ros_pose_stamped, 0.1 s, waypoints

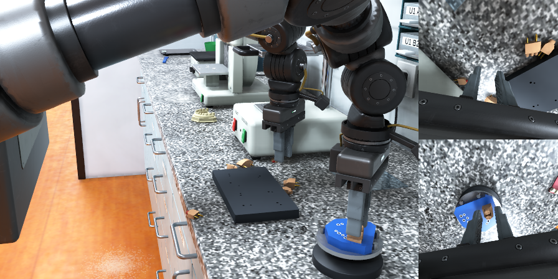R 590 -118 86, 0 -1 -100, -69 -73 1, 23. L 626 284 46, 5 4 -100, -77 -64 -6, 26. Camera 246 -691 429, 20 93 -32, 98 -21 0
right_pose: {position: {x: 0.5904, y: -0.1177, z: 0.0864}, orientation: {x: 0.929, y: -0.369, z: 0.001, w: 0.004}}
right_gripper: {position: 0.0235}
left_pose: {position: {x: 0.6258, y: 0.2844, z: 0.0462}, orientation: {x: -0.905, y: 0.425, z: -0.013, w: 0.028}}
left_gripper: {position: 0.0260}

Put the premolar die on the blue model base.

right_pose: {position: {x: 0.5903, y: -0.1176, z: 0.1077}, orientation: {x: 0.929, y: -0.369, z: -0.004, w: 0.001}}
left_pose: {position: {x: 0.6259, y: 0.2846, z: 0.0463}, orientation: {x: -0.902, y: 0.431, z: -0.012, w: 0.028}}
